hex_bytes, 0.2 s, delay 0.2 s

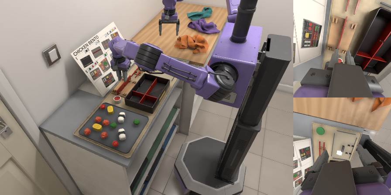R 113 634 1247, -1 100 0, 100 1 -6, 94. L -169 747 945, 1 100 0, 94 -1 -34, 24. Base. Camera 850, -3 69 72, 100 4 0

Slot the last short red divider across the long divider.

800800800800800800000800800800800800800BE9800800800
